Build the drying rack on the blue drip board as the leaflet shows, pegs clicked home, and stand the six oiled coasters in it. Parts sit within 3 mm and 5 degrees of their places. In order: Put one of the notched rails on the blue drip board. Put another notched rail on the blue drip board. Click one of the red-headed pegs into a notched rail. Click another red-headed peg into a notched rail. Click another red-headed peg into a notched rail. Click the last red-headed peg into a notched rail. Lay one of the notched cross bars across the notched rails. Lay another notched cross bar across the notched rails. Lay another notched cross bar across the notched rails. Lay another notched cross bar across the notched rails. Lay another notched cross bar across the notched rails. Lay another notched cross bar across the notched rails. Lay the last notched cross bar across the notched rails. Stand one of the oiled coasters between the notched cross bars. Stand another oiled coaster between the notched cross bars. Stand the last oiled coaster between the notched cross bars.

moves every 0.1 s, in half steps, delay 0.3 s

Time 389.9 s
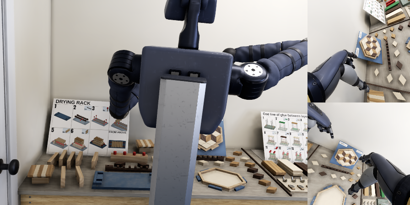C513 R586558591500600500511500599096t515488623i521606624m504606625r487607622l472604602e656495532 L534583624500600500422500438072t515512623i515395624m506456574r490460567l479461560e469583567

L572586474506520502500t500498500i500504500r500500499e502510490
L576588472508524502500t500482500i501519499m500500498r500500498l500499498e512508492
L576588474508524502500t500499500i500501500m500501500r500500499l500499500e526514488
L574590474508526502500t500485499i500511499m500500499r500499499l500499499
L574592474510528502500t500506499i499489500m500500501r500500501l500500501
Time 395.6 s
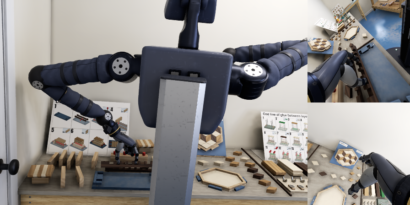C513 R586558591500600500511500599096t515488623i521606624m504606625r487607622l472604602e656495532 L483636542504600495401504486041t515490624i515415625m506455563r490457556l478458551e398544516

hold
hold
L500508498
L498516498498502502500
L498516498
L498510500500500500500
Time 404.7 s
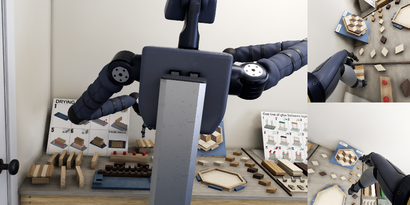C513 R586558591500600500511500599096t515488623i521606624m504606625r487607622l472604602e656495532 L507623606500600500421500439047t515495624i515411625m506457574r490460566l479461560e429584539

R494500502 L494502500 B500500556
B500500564
B500500569
B500500571
L500498498 B500500571
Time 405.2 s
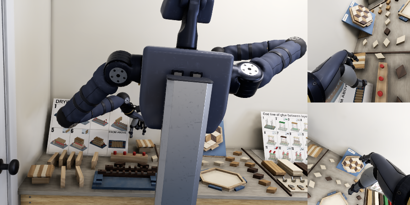C513 R568558598500600500495500600096t515488623i521606624m504606625r487607622l472604602e648495549 L487623600500600500431500427047t515495624i515411625m506457574r490460566l479461560e422584524

B500500567
B500500561
B500500552
B500500540
B500500527
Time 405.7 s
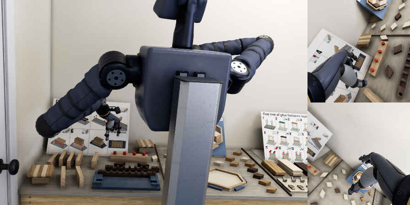C513 R536558603500600500469500595096t515488623i521606624m504606625r487607622l472604602e626495577 L457623584500600500453500412047t515495624i515411625m506457574r490460566l479461560e415584493

R504500500 L504500502 B500500513
R506500500
hold
hold
hold
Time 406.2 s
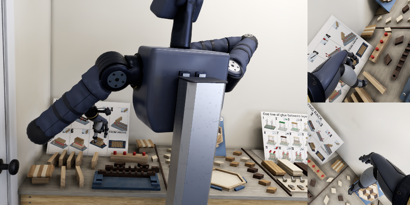C513 R522558603500600500458500591096t515488623i521606624m504606625r487607622l472604602e613495589 L447623575500600500463500407047t515495624i515411625m506457574r490460566l479461560e415584477

hold
hold
Ri499500500m500490500r500497501
Ri497500500m500466493r500476499l501488505
Ri495500500m501445471r501442481l505457504
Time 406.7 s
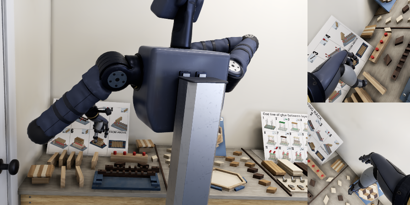C513 R523558603500600500458500591096t515488623i521606624m504606625r487607622l472604602e613495589 L447623575500600500463500407047t515495624i515411625m506457574r490460566l479461560e415584478

Ri495500500m502450457r502439455l507437481
Rm502471460r503460449l506449455
Rm501491479l502476457
Rm501497492r501499487l500498476
Rm500500495l501500494
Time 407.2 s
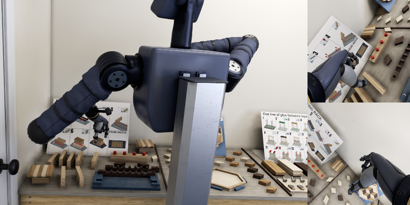C513 R523558603500600500459500591073t515488623i516605624m505548592r489544592l477550598e613495589 L447623575500600500463500407047t515495624i515411625m506457574r490460566l479461560e415584478

Rr500500496l501500496
hold
Rm500500499r500500498
Rr500500499
hold
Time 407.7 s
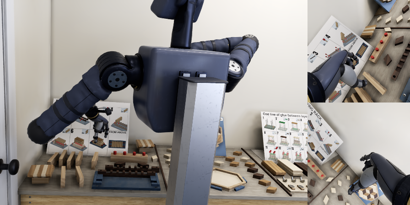C513 R523558603500600500458500591072t515488623i515605624m506544575r490540568l479538561e613495589 L447623575500600500463500407047t515495624i515411625m506457574r490460566l479461560e415584478

hold
R490522488500496500500t500502500i500496501
R480546476500490500500t500510502i500485502
R468568464500482500500t500512501i500484501
R460584454500474500500t500508502i500497501e450528534
R456592446500468500500t500514501i500490501m500500498r500501499l500501499e440534536
R454594444500464500500t500502500i500498500m500500499r500501500e436546536
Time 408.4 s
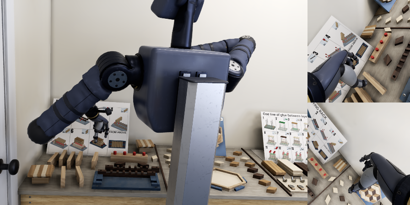C513 R520565600500600500454500589062t515493624i515596625m506544575r490540566l479539560e611497591 L447623575500600500463500407047t515495624i515411625m506457574r490460566l479461560e415584478

R454594444500462502500t500500499i500499499e434556532
R454592444500460502500t500499499i500502499m500500501l500500501
R454594444500456500500t500502500i500497500
R454596446500454500500t500520500i501479499m500500498r500500498l500500499e438568518
R454594446500452502500t500502500i499500500m500500501r499500500l500499500e438568510
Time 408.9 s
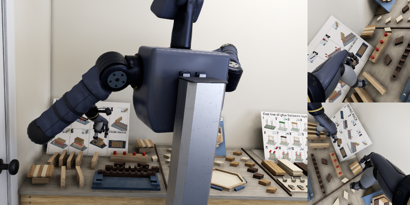C513 R508591584500600500427500569050t515502625i515590626m506544573r490540566l479540559e593508601 L447623575500600500463500407047t515495624i515411625m506457574r490460566l479461560e415584478

R454596446500452502500i500505500m500500501e440568506 Le500498502
R456598450500450502500t500491499r500500501l500500501e440564500
R458598452500448502500
R464600458500450500500
R470598464500454500500
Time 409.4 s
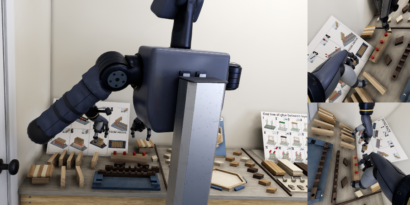C513 R495618569501600500404501530043t515507625i515587626m506544574r490540566l478539560e575526605 L447623575500600500463500407047t515495624i515411625m506457574r490460566l479461560e415584478

R480578478500466502500
R490554492500480502500e478532490
R498530500500490502500
R500512502
hold
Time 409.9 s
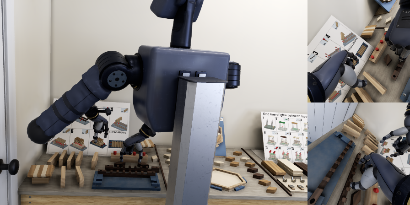C513 R487642559501600500401501490046t515505624i515589626m506544575r490541566l478539560e560543602 L447623575500600500463500407047t515495624i515411625m506457574r490460566l479461560e415584478

hold
hold
R500514502502500500500
R500524504
R500522502
R500514502t500506500i500497499
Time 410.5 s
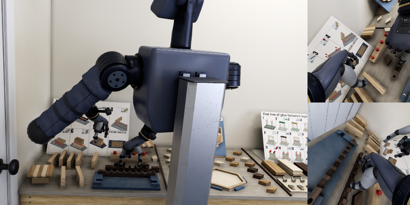C513 R487645559500600500401500487046t515505624i515589626m506544575r490541566l478539560e559545601 L447623575500600500463500407047t515495624i515411625m506457574r490460566l479461560e415584478

hold
Rt500506500i500496500
Rt499500500i500494500
R500502500t500505500m500500499
Rt501511500i501487500m500500497r500500498l501500498
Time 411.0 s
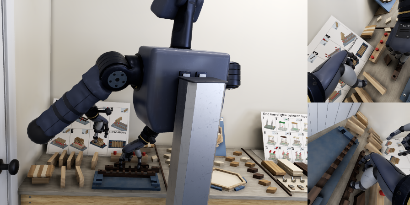C513 R486650560500600501401500487043t515507624i515587625m506544575r490541566l478539560e559549600 L447623575500600500463500407047t515495624i515411625m506457574r490460566l479461560e415584478

Rt501519499i501482499r500500497
Rt501520499i501482499m500500497l501500497
Ri501482498m500500497r500500497l501500497
Rm500500497r500500497
Rm500500497l500500498
Rm500500497r500500497l500500498
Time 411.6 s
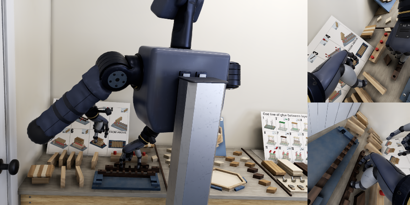C513 R486649560500600501401500487041t515508624i515585625m506544571r490540563l479539557e559549600 L447623575500600500463500407047t515495624i515411625m506457574r490460566l479461560e415584478

R500500500
R500484498m500500497r500500497l500501498
R500464490
R496454462m500500497r500501498l500501498
R494454430e488504496
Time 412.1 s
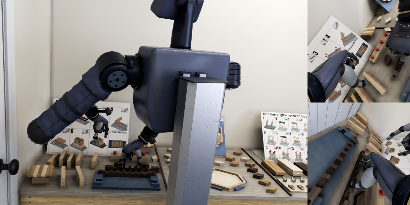C513 R486649560500600501401500487041t515508625i515584625m506544567r491540559l479539554e559549600 L447623575500600500463500407047t515495624i515411625m506457574r490460566l479461560e415584478

R492460406492500498500e492530490
R492468396484500494500m500501499r499501499l500501499e498554484
R490484402476500492500e502568478
R492498416470500492500e506568476
R494512448476500494500r500501499e506548482
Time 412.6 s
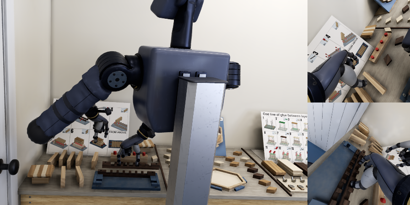C513 R485638543501600496401501487041t515508625i515584625m506544564r491541557l479541552e557548600 L447623575500600500463500407047t515495624i515411625m506457574r490460566l479461560e415584478

R498520478486500498500
R500516492494500500500
R500508498498500500500
R500502498498500500500
hold
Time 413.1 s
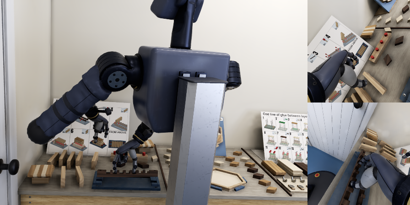C513 R484639526507597477401503486041t515508625i515584625m506545563r490542556l478542551e558563594 L447623575500600500463500407047t515495624i515411625m506457574r490460566l479461560e414584478

R500502500
hold
hold
hold
R500506502500500498500
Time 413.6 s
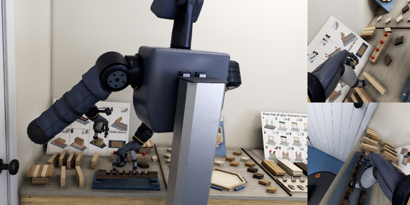C513 R484640526507597476401503486041t515508625i515584625m506545563r490542556l478542551e558563594 L447623575500600500463500407047t515495624i515411625m506457574r490460566l479461560e414584478

R500514502e506514494
R500514502e512522490
R500512500e510518492
R496506500
R494502500
R496504500498502504500
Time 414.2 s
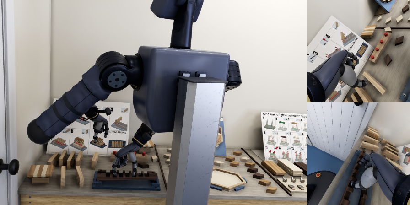C513 R484643526508597476401504486041t515508625i515584625m506545563r490542556l478542551e559566593 L447623575500600500463500407047t515495624i515411625m506457574r490460566l479461560e415584478

R500506500498502506500
R502504504
R500502506502500502500
R500502498514500502500
R502504490528500504500
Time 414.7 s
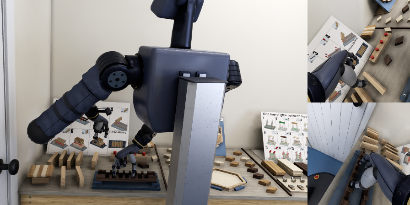C513 R483644526504597475401501487041t515508625i515584625m506545563r490542556l478542551e561569592 L447623575500600500463500407047t515495624i515411625m506457574r490460566l479461560e415584478

R504504488532500504500
R504506490528500504500
R502508492518500502500
R500508496
R500506500
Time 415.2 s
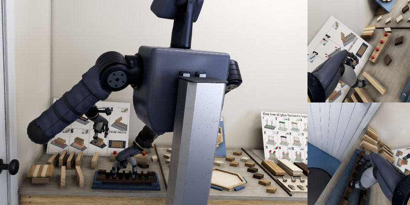C513 R483645526501600494401500487041t515508625i515584625m506545563r490542556l478542551e561574589 L447623575500600500463500407047t515495624i515411625m506457574r490460566l479461560e415584478

hold
hold
Rt500515499i502487500 L516510508500502500500t500495500i499505500
Rt500505500i501496500 L536522518t500487500i499513500
R502500500t500499500i500501500 L552532528500504500500i500513500
R502494500t500498500i500502500 L556538532500506498500t500489500i500512500
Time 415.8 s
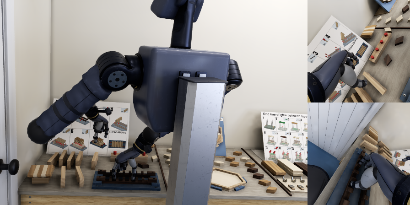C513 R483646525501600500401500487041t515508625i515584625m506545563r490542556l478542551e560577586 L447623575500600500463500407047t515495624i515411625m506457574r490460566l479461560e415584478

R502476502500502500500t500496500i500503500 L552540530502506498500t500491500i500511500
R506456510500506500500i500502500e504478516 L544538524502506500500t500492500i500505500
R526446532500514500500t500499500i500503500m500500502r500499501l500499501e530470528 L530532514t500493500i500505500
R546446558500520500500m500499505r500497503l500499504e564466534 L516524508500502500500t500498500i500503500
R562458578500524500500i500501500m500500506r500498506l500499503e590462532 L508514504t500501500i500502500
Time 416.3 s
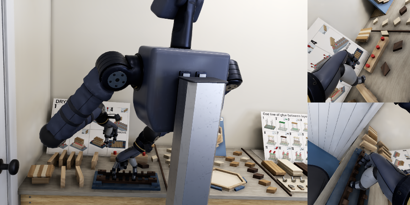C513 R484644525500600500401500488045t515506625i515587625m506545563r490542556l478542551e561576587 L460632582501600500459500409024t515481624i515427625m506457574r490460566l479461560e423591486

R572470590500524500500m500500506l501499506e606456526 L504506502t501495499i501508499m500500499r500500499l500500499
R574478594500524500500m500500506e614452520 Lt500498500i500503500m500499500r499500500l500499500
R574482592500524500500m500499505r500500502e612450508 Lt501492498i501508498m500500498r500500498l500499498
R574484592500522498500r500500502l500500502 Lt500501500i500497500m500500501r500500501l500500501
R574486594500520498500r500500502
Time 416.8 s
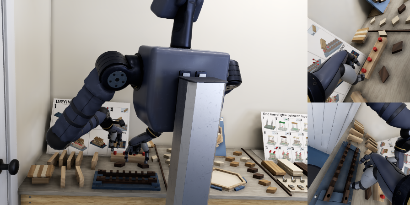C513 R497632543500600500400500507047t515504625i515589625m506545569r490540561l478540555e580566595 L464638585501600500457500410016t515476624i515432625m506457574r490460566l479461560e426593489

R574488596502518500500r500500502 Li499495501r500500501
R574488594502518500500r500500502l500499501e592440476 Lt500502501
R572486592500516500500
R566484586500514500500
R552486568500510498500
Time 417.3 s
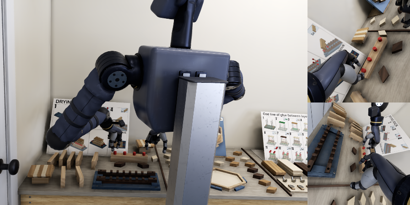C513 R518627569500600500404500527047t515504625i515589625m506544574r490540564l478540559e611551593 L464638585501600500457501410013t515473624i516433625m506457574r490460566l478461560e426593488

R536488546500506498500
R520494526
R508498508
hold
R500500500
